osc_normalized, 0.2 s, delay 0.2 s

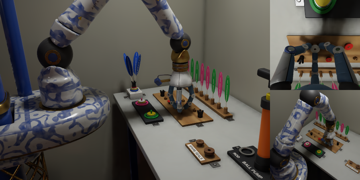R 487 -73 39, 0 -1 -100, 61 79 -1, 24, tips 0 -20 146, 18 10 147, -17 10 146. Base. Camera -19 -911 475, 34 88 -35, 92 -38 -6

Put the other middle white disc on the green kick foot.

[-0.247, 0.073, 0.017, 0.000, 0.000, 0.000, 0.87, 0.000, 0.000, 0.000, 0.000, 0.000, 0.000, 0.000, 0.000, 0.000, 0.000, 0.000, 0.000]
